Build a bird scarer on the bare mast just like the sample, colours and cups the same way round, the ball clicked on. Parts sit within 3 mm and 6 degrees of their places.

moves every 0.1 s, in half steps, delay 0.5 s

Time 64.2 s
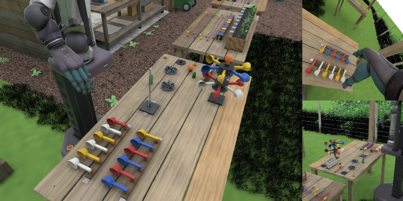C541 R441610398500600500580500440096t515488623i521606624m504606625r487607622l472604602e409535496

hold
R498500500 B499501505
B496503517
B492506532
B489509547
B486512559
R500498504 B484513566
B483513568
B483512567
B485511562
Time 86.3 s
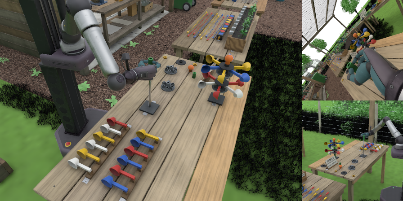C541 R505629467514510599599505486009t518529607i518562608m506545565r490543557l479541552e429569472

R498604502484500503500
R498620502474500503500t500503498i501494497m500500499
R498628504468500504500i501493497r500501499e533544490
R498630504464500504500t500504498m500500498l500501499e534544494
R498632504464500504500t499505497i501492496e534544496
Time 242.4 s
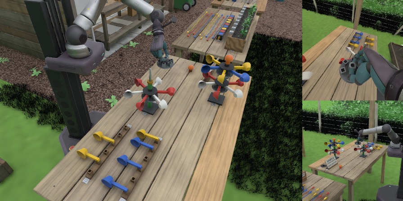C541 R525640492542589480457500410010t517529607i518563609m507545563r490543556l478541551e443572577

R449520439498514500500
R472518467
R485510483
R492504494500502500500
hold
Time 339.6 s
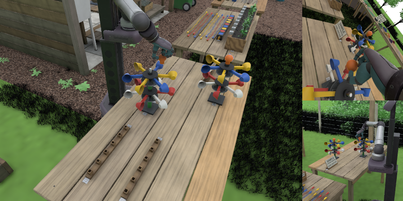C541 R518633479500600500597500526023t517521607i517573607m506545563r490542556l478542551e457570548

hold
hold
hold
hold
hold
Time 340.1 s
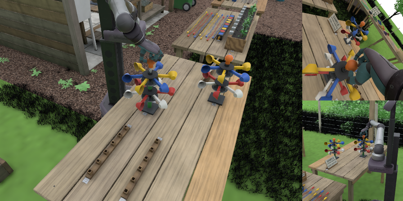C541 R505631466500600500599500515023t517521607i517573607m506545563r490542556l478542551e456578543

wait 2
R502502502500502498500
R502506502500502496500
R500512502
R500518502
R500522502
R500526502
R500526504
R500524502
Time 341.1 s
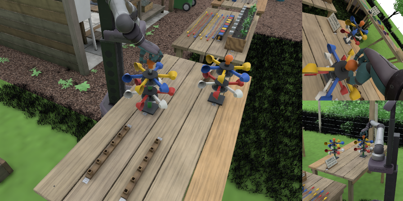C541 R505632465501600500599499514023t517521607i517573607m506545563r490542556l478542551e456578543

R500522502
R500528502
R500534502
R500536502
R500536504
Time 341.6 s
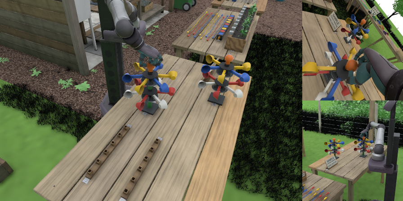C541 R505636465501600500599499514023t517521607i517573607m506545563r490542556l478542551e455579543

R500532502
R502524502
R502516502
R502508502
R502502502
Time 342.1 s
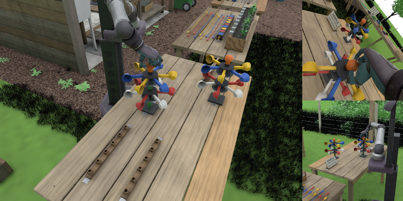C541 R505638465502600499599498514022t516521605i517573605m506545563r490542556l478542551e454580542

R502498502
R500496502
R500496504
hold
hold
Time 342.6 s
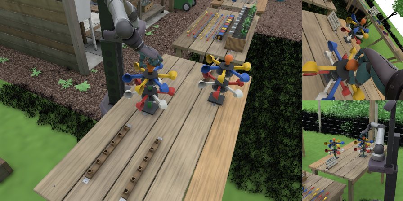C541 R505637465502600499599498514022t516522605i517573606m506545563r490542556l478542551e454580542

hold
R500504502t501513496i501488496r500501500
R500510502t502514496i502487496
R500520502t502515495i502487495
R500530502
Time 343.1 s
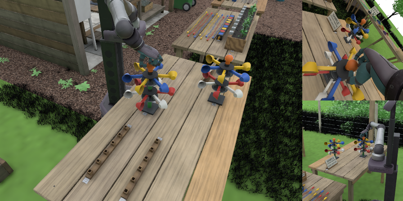C541 R505637465502600500599499514023t516521606i517573607m506545563r490542556l478542551e454580543

R500538502t501515496
R500544502t501514497i502487497
hold
hold
R502528504
